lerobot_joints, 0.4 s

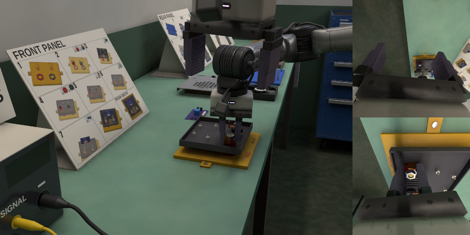R joints 72 47 -79 105 -103 91 -28, 512 -233 61, 0 0 -100, 100 -9 0, 23. L joints 104 30 -87 91 103 -97 123, 547 114 294, 1 -5 -100, 87 -49 4, 94. Torso joints 241. Camera 585 619 410, 6 -94 -34, -100 -7 0
{"right_j1.pos": 71.7, "right_j2.pos": 46.9, "right_j3.pos": -78.9, "right_j4.pos": 104.6, "right_j5.pos": -102.7, "right_j6.pos": 90.9, "right_j7.pos": -28.2, "right_grip.pos": 25, "left_j1.pos": 104.4, "left_j2.pos": 29.5, "left_j3.pos": -87.0, "left_j4.pos": 90.6, "left_j5.pos": 103.4, "left_j6.pos": -96.9, "left_j7.pos": 123.1, "left_grip.pos": 100, "t1.pos": 240.6}

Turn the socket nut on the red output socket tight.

{"right_j1.pos": 74.8, "right_j2.pos": 47.4, "right_j3.pos": -82.8, "right_j4.pos": 105.0, "right_j5.pos": -100.8, "right_j6.pos": 89.1, "right_j7.pos": -70.0, "right_grip.pos": 25, "left_j1.pos": 104.5, "left_j2.pos": 29.5, "left_j3.pos": -87.0, "left_j4.pos": 90.5, "left_j5.pos": 103.5, "left_j6.pos": -97.0, "left_j7.pos": 123.1, "left_grip.pos": 100, "t1.pos": 239.2}
